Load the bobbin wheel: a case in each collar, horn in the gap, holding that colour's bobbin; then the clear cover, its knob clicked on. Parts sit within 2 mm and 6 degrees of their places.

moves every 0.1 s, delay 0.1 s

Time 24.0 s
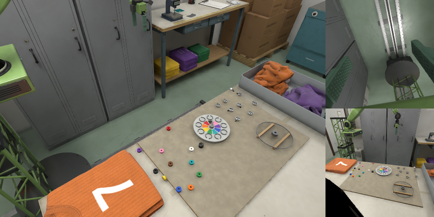C543 R465616558500600500560500420104e415461508

hold
B502500496
B506500486
B512500473
B519500459
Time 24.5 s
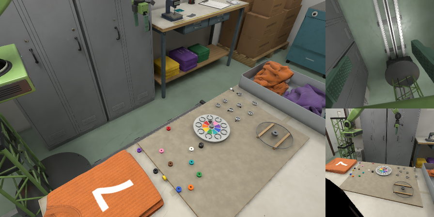C543 R470616555500600500558500419104e417461507

B525501447
B529503437
B532504430
B535505426
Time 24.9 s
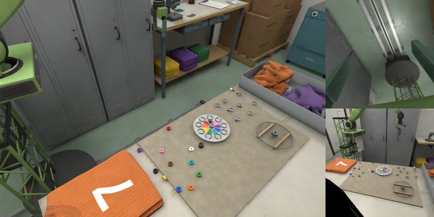C543 R500616534500600500544500410104e439461496

B535508424
B534510425
B532510429
B528511435
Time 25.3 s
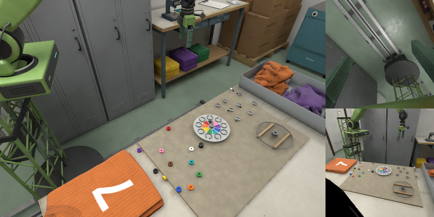C543 R534616501500600500523500403104e466461478

B523511443
B518510455
B513507467
B507504481
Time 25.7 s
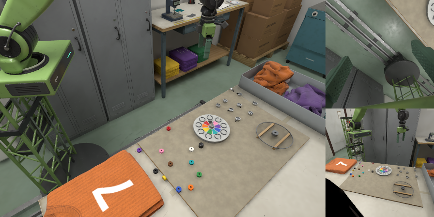C543 R552616475500600500508500400104e482461461

hold
hold
hold
hold
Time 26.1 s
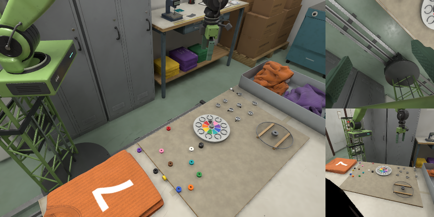C543 R554616472500600500506500400104e485461458

hold
R504505498500503500460
R511513495500506500460
R521526491500512500460
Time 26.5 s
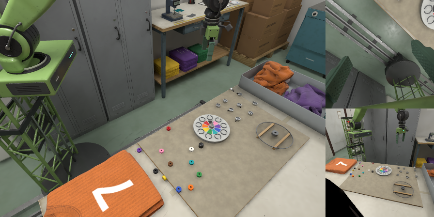C543 R555618471500600500503500400102e485462458

R529535488500518500460
R536542484500523500460
R541545482500526500468
R543547481500527499500
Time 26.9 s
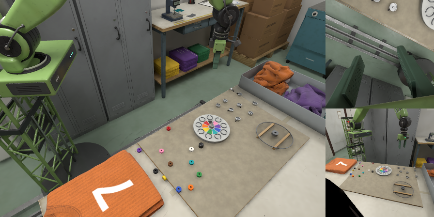C543 R568633465499600500475500403048e497475455

R544548481500527499500
R544547481500527499500
R544547480500527499500
R542547481500526499500
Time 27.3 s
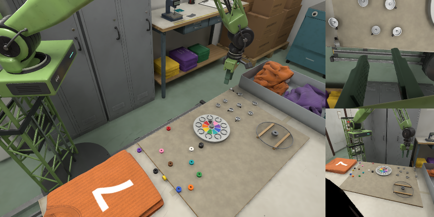C543 R586653457499600500439500421038e512498450

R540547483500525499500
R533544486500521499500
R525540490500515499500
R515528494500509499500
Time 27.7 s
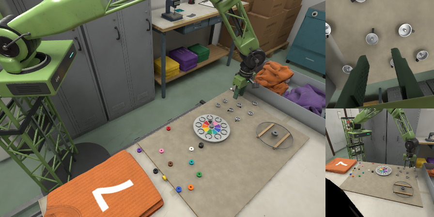C543 R603674450499600500415500447038e524527444

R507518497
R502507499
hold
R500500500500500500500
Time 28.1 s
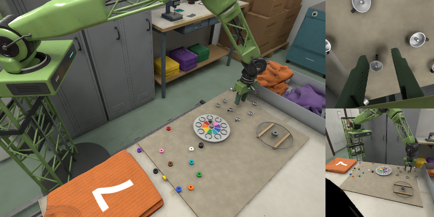C543 R604679449500600500414500450038e526531444

hold
R500499500
R500493500
R500486500
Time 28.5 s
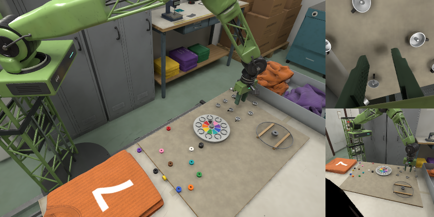C543 R604679449500600500414500450038e526531444

R500475500
R500465500
R500460500
R500462500
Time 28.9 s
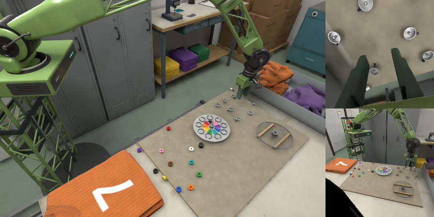C543 R604667449500600500414500450038e523524444

R500473500
R500484500
R500494500
hold
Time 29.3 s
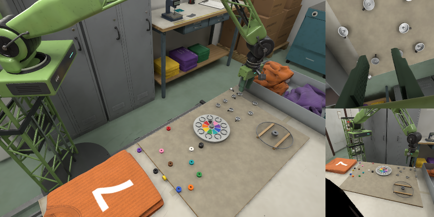C543 R604657449500600500414500450038e520515444

hold
hold
R499506506500501500495
R498513514
R497525526500502500500
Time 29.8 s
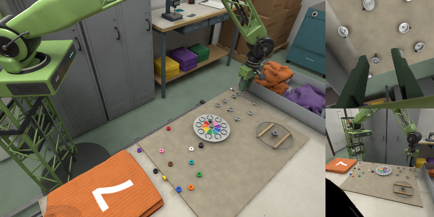C543 R604657450500600500413500450035e520515444

R496534535500504500500
R496540536500504500500
R497538530500503500500
R498529518
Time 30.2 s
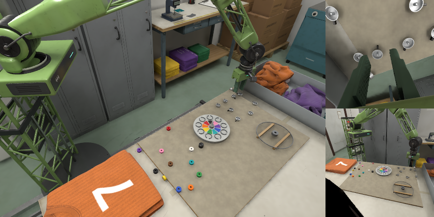C543 R603670463500600500411500454033e523524453

R499518509
R499508503
hold
hold
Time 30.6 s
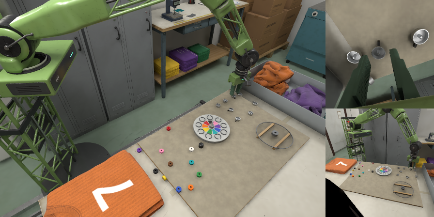C543 R602679468500600500411500455033e524531457

hold
R501505499500506500500
R502510499500511500500
R502513500500510500500
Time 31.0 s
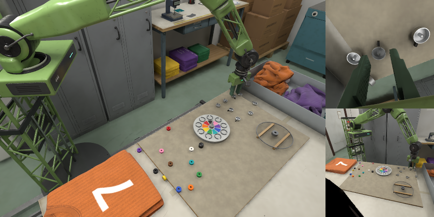C543 R602681468500600500408500460033e524532457

R501512500500506500500
R500508500
hold
R500500500
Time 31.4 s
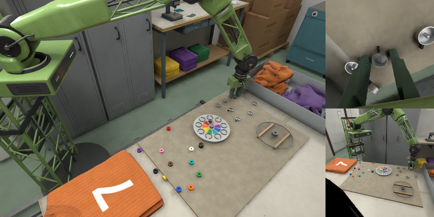C543 R603685468500600500405500467033e525536457

R501500500500500500486
hold
R500500500
hold
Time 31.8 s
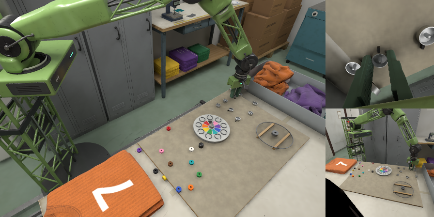C543 R603685468500600500405500468023e526537457

hold
R500500500500500500494
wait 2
R500493500
R500484499
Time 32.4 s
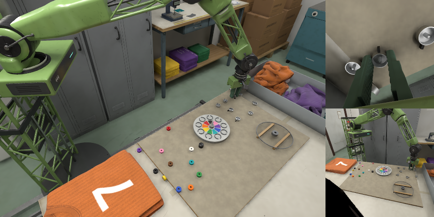C543 R603685468500600500405500467023e526536457

R497473495
R493468488
R487475475500499500500
R482486464500498500500
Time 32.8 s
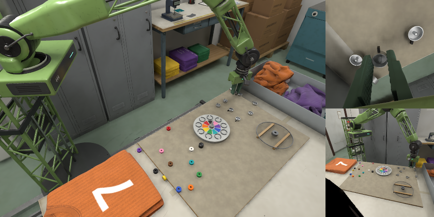C543 R601675466500600500405500467023e523527455

R477496454500498500500
R473498448500498500500
R471499445500498501500
R471500445499498501500
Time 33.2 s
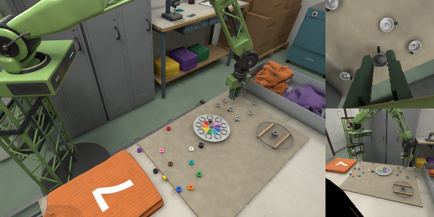C543 R592671447501600500406501465023e521517443

R472500445499498500500
R472499445500497500500
R471500445
R472500446500498501500
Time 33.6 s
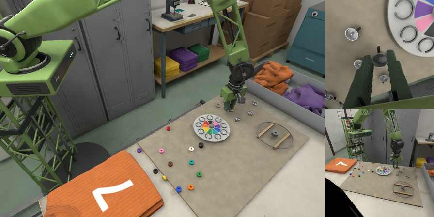C543 R580671424501600500408501461023e518510426

R472500447499498501500
R474501450499498500500
R479502459500498500500
R485502470
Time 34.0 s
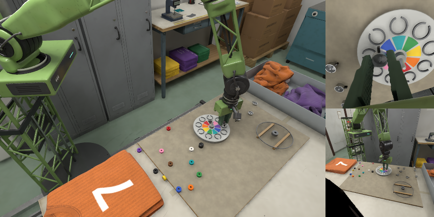C543 R567672399500600500409500458023e514506406

R491506483
R496509492
R499506498
R500502500
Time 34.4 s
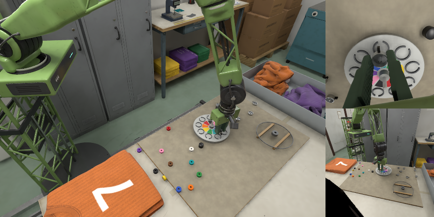C543 R564674393500600500409500458023e514507402

hold
hold
R499506500500499500500
R499511500
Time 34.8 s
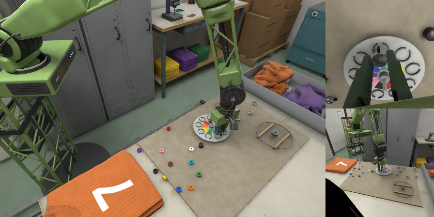C543 R564674392500600500409500458023e514507402

R499513499
R499511499
R499507500
R500505500
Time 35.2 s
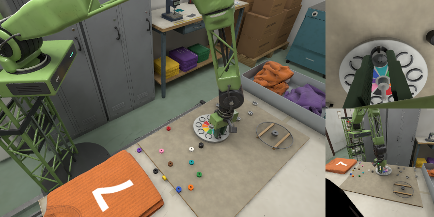C543 R563679392500600500410500457023e516511402

R500504500
R500503500
hold
hold
